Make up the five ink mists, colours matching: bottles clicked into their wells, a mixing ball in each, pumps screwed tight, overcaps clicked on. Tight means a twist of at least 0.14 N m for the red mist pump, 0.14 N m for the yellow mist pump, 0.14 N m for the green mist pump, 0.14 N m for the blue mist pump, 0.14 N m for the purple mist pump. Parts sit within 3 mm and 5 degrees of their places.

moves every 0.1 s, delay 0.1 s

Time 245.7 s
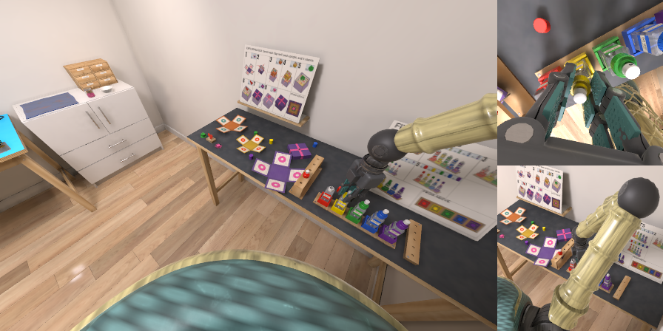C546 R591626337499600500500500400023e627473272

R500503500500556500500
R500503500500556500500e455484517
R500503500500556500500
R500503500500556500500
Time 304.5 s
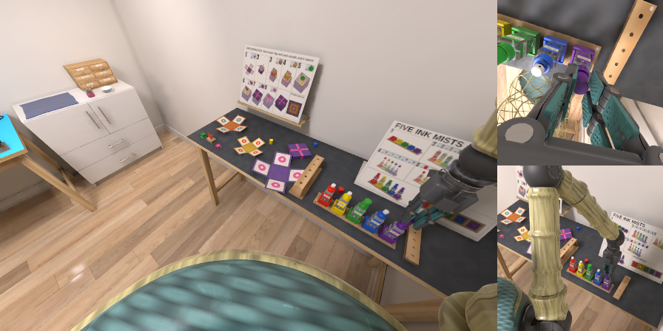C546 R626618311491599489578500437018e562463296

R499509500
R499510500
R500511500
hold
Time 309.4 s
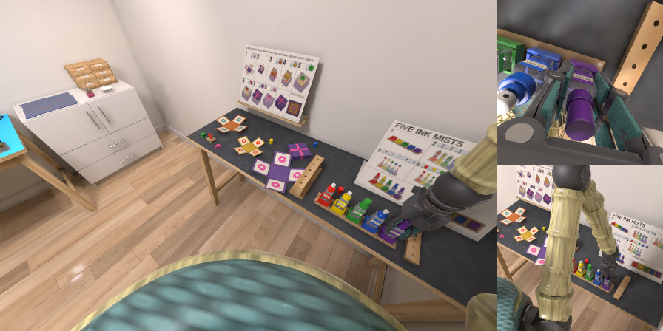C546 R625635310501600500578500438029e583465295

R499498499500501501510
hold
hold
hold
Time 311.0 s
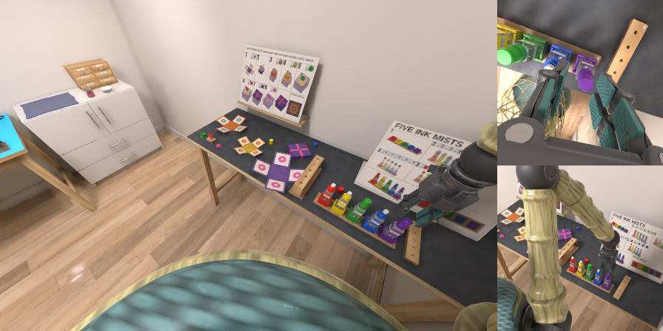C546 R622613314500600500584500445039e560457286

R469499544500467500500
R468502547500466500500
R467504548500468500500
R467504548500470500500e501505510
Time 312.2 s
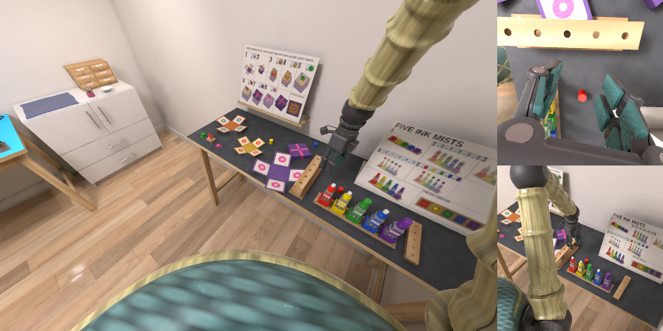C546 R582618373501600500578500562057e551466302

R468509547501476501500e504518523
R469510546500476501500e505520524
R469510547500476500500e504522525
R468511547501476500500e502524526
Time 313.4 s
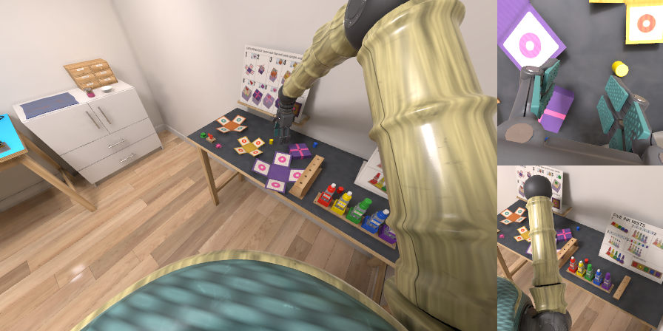C546 R541633433501600499471501596063e551501335

R477515534501476501500
R485513523501484500500
R492511512501491500500
R497505505
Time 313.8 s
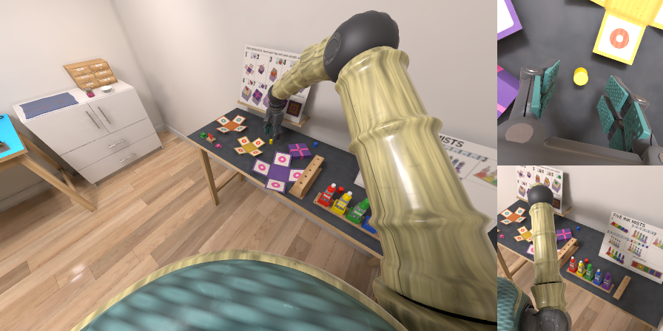C546 R533639445500600499443501582063e551517344

R500501501
hold
hold
R501504498500500500467
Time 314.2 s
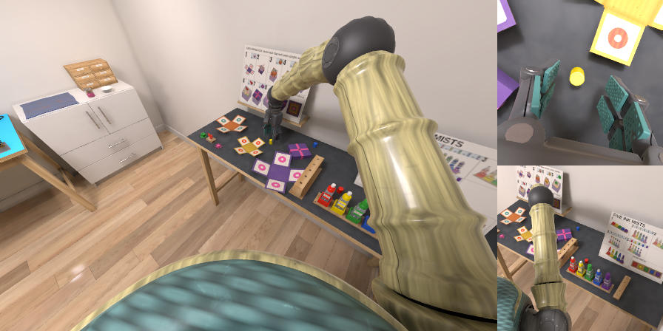C546 R533640446500600500441500581063e551519345

R502508496
R502513496e504505502
R500516498e504508503
R500515499
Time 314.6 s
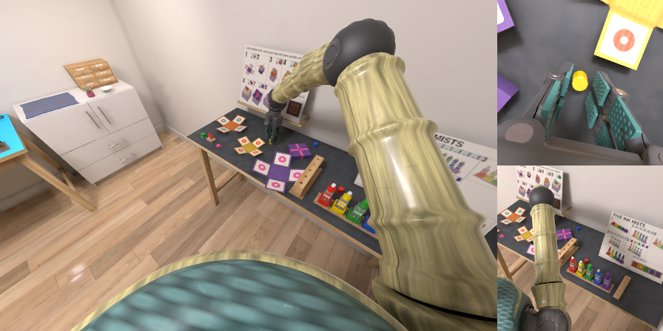C546 R533644445500600500441500581030e552520346

R500509500
R500504500
hold
hold
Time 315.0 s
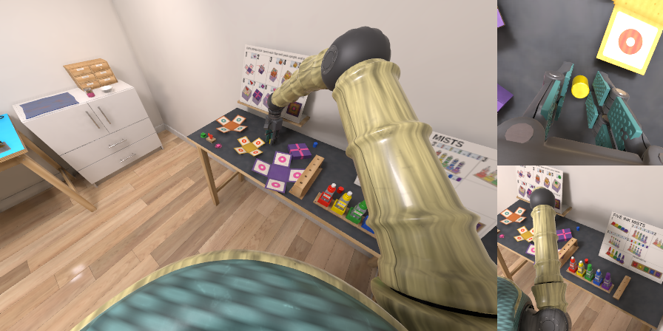C546 R533647445500600500441500581030e552522347

R499500500500500500470
hold
hold
hold
hold
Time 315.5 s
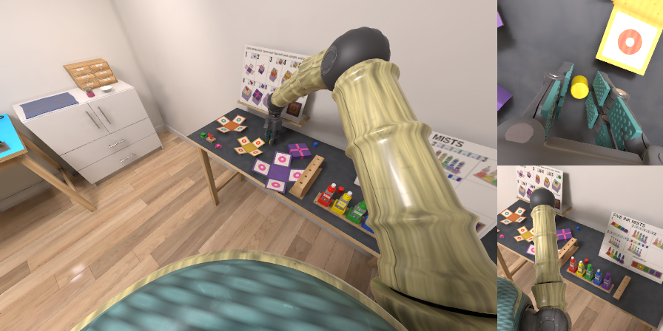C546 R533647445500600500441500581030e552523347

hold
hold
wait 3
R500493499
R500485499
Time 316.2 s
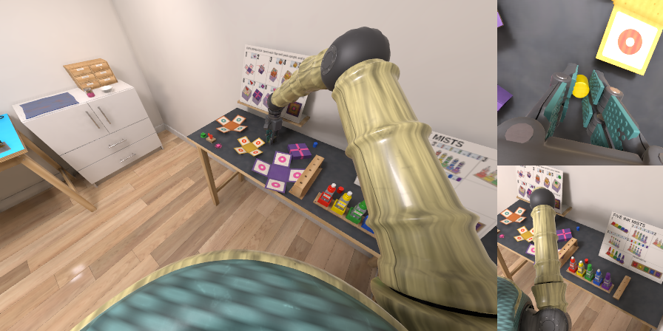C546 R533647445500600500441500581018e552523347

R500475500
R501470498
R506473489500499500500
R512479477500498500500
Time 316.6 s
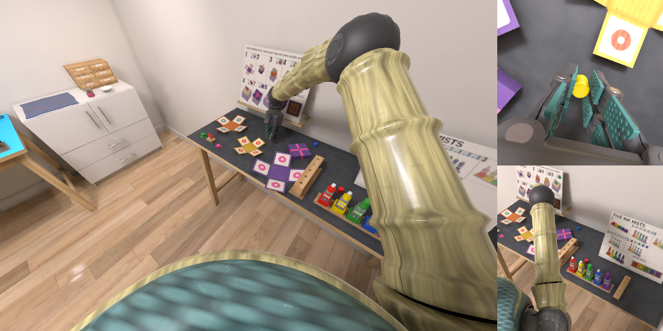C546 R533638445500600500441500581018e552517344

R519482464500497500500
R524483456500496500500
R526484452499496500500
R527485451499497500500e524462471
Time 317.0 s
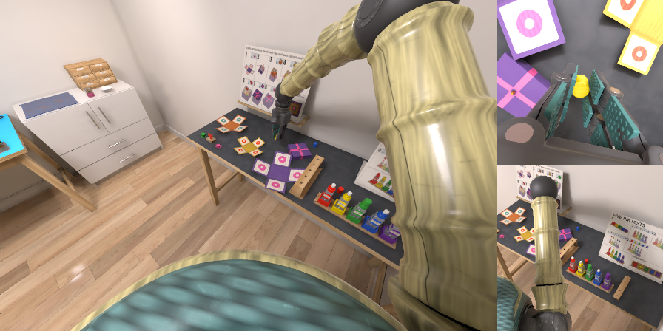C546 R541630431500600501438499578018e558500335

R526487450499497500500e524465471
R527488450499497500500e522468470
R527488450499497500500e521470469
R527488450499497500500e521472469
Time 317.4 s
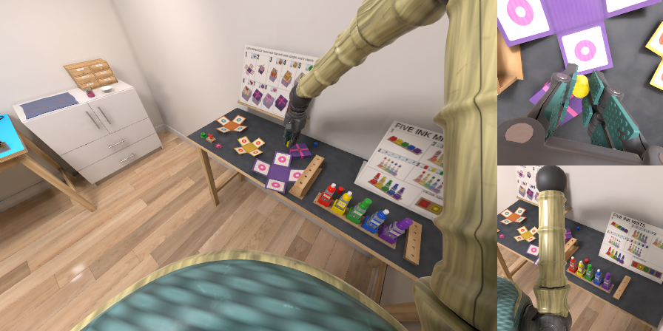C546 R552624410500600501434499575018e567485322

R527489450499497499500e520474468
R526490450499497499500e520476468
R527490450499497500500e520477467
R527490450499497500500e520478465
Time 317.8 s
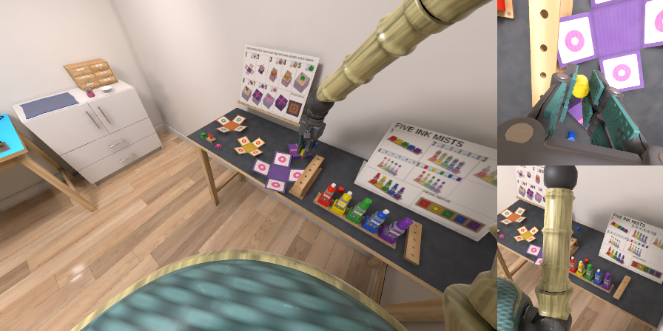C546 R563620389500600501431499572018e576473308

R527491450499497500500
R527492450499497500500
R527492450499497499500
R527493450499497499500
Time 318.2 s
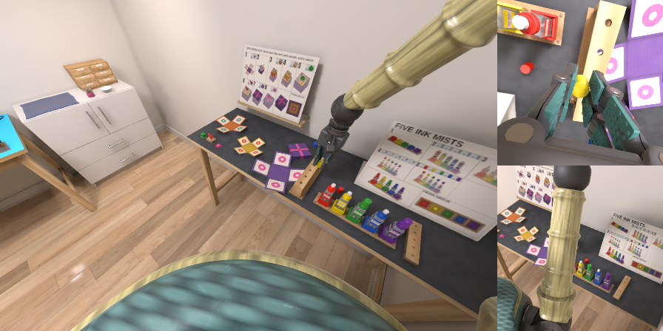C546 R575616367499600501428499569018e585464292

R526494452499496499500
R525496455499496500500e520490465
R521499462499497500500e518493471
R517501470499498500500
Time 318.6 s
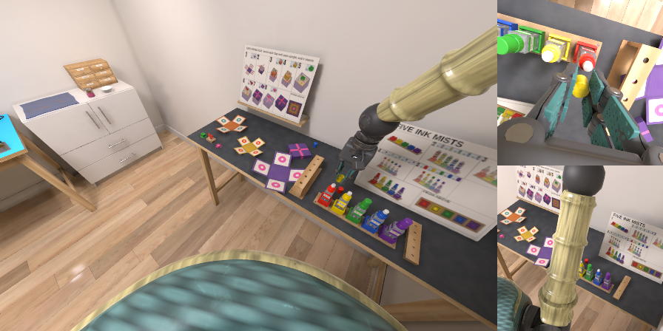C546 R586613347499600501424499565018e592458276

R511503481499498499500
R505504490
R502504496
hold
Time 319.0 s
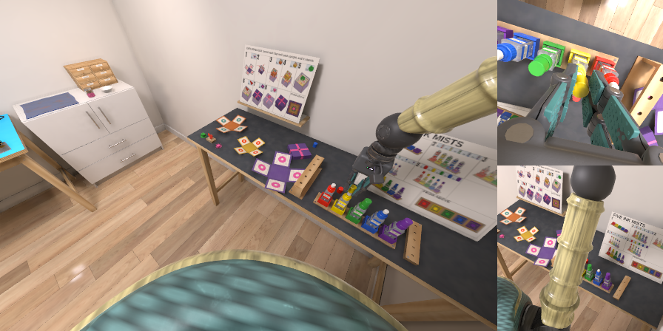C546 R591614337500600500422499563018e596457270

hold
hold
R500506500
R501514500
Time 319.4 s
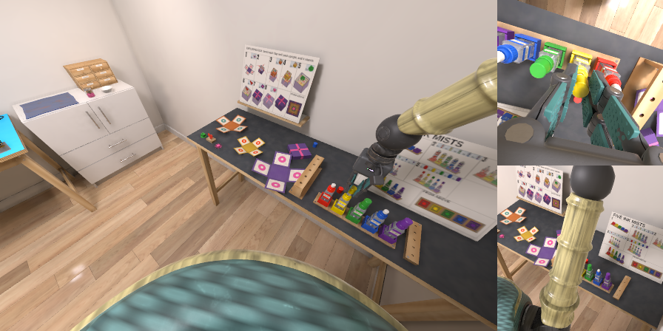C546 R591615337500600500422500563018e596457270

R500516500
R500514500
R500511500
R500509500
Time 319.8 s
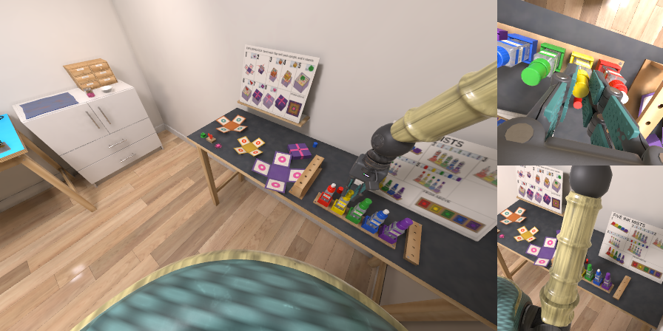C546 R591621337500600500422500563018e595459276

R500510500
R500511500
R500512500
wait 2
R500504500
R500498500
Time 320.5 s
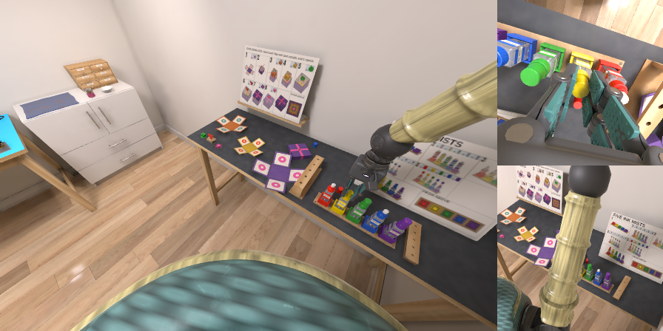C546 R592621338500600500422500563018e595459278

R500497499
hold
R499499500
hold
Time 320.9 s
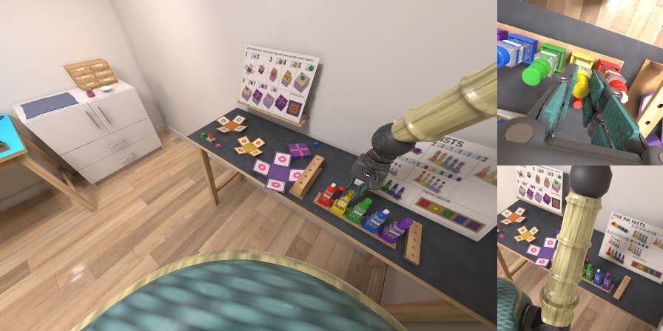C546 R591620337500600500422500563018e595459276

hold
hold
R500499500500500500520
R500500500
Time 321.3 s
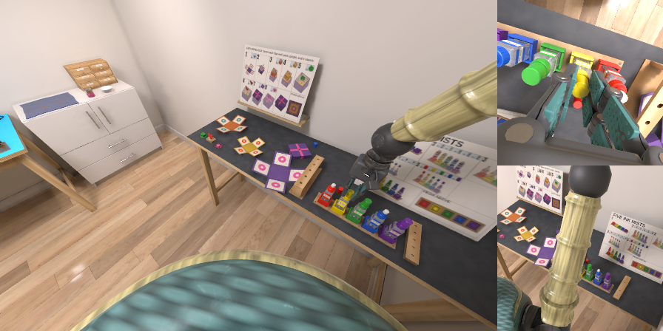C546 R591620337500600500422500563018e595459276

hold
hold
hold
hold
R500508500
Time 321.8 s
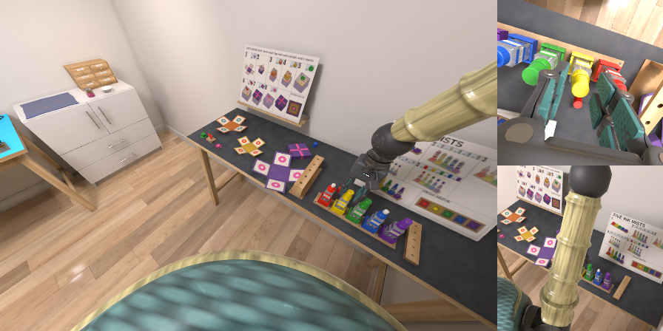C546 R591621337500600500422500563038e595459276

R499517500
R499526500e501513525
R500531500
R500526499
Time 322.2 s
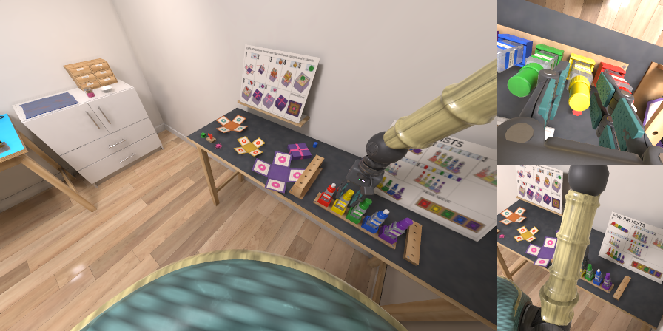C546 R591629337500600500422500563038e595462282

R500516500
R499506500
hold
hold
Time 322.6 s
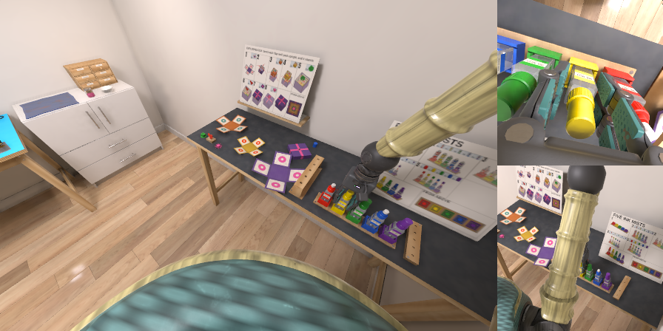C546 R591635337500600500422500563038e595466290

R500500500500500500462
hold
hold
hold
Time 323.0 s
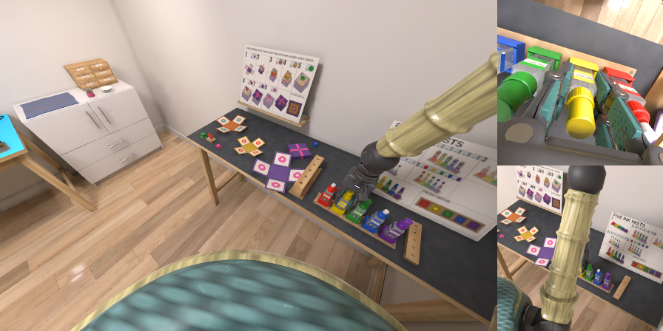C546 R591635337500600500422500563029e594466290

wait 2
R499504500
R499508500
R499510500
R499511500
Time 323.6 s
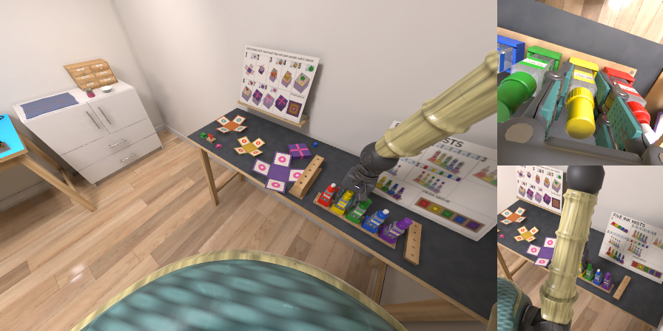C546 R592635337500600500422500563029e594466292

hold
hold
R500505499
R500500499
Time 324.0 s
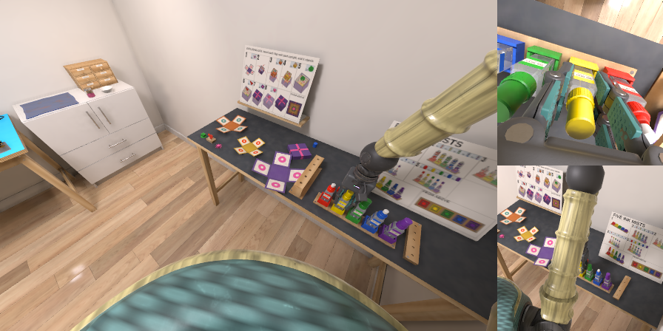C546 R592635337500600500422500563029e594466292

R499498499
hold
R499498500
hold
R499498500500500500510
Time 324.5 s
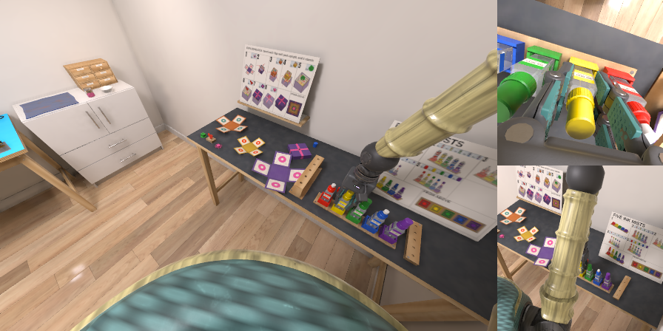C546 R591635337500600500422500563029e594466291

hold
hold
hold
hold
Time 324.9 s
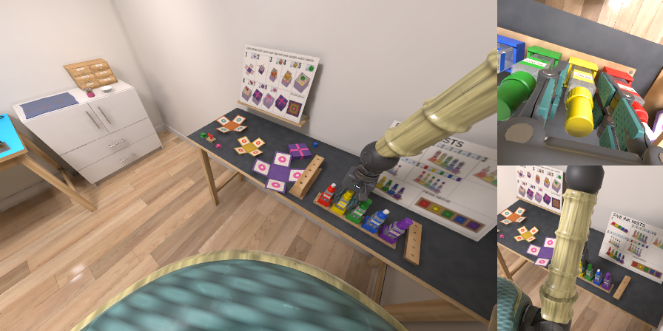C546 R591635337500600500422500563039e594466291

hold
hold
R500493500
R500485500
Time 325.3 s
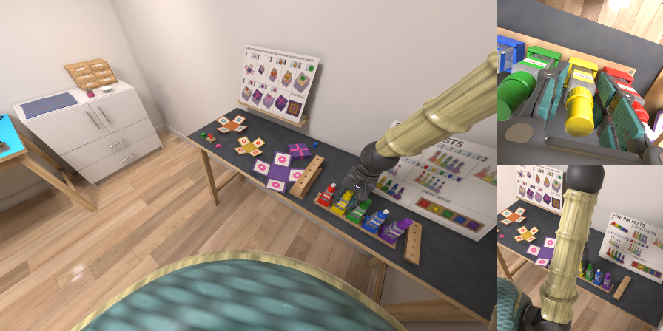C546 R591635337500600500422500563039e594466291

R500471499
R499460499
R499459500e508484458
R500466503e509489467
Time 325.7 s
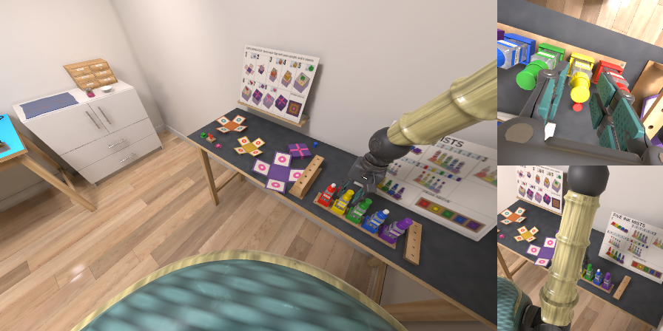C546 R591621337500600501422500563039e594460279

R502480517e506498490
R501492533e504506512
R501502546e504514529
R502506554e503518537
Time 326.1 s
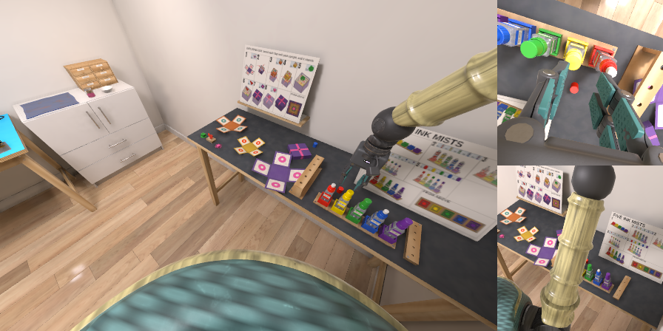C546 R592614346500600500422500563039e597458273

R502508556
R502509556500500500510
R502511556
R502512556501500500519
